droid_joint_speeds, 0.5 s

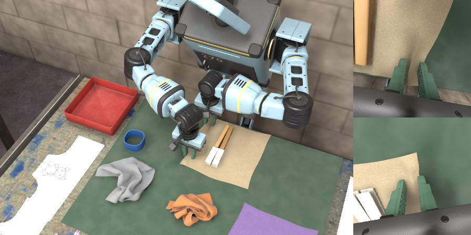R joints 127 1 -96 69 97 -86 69, 549 48 867, -1 0 -100, -1 -100 0, 20. L joints 128 24 -93 123 -86 87 -81, 375 53 867, -1 0 -100, 0 -100 0, 20. Torso joints 331. Base. Camera 1398 460 2158, -58 -31 -75, -44 90 -3

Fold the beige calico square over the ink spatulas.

[0.00, -0.02, 0.00, -0.02, 0.00, 0.00, 0.00, 0.89, 0.00, 0.03, 0.00, 0.01, 0.00, 0.00, -0.02, 0.88, 0.000, 0.000, 0.000, 0.000]
